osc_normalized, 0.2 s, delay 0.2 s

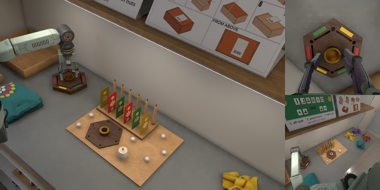R 766 215 56, 0 0 -100, -80 60 0, 62. Base. Camera -28 -775 1025, 63 41 -66, 61 -79 9

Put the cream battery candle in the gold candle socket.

[-0.086, -0.195, 0.074, -0.001, -0.001, -0.013, 0.03, 0.000, 0.000, 0.000]
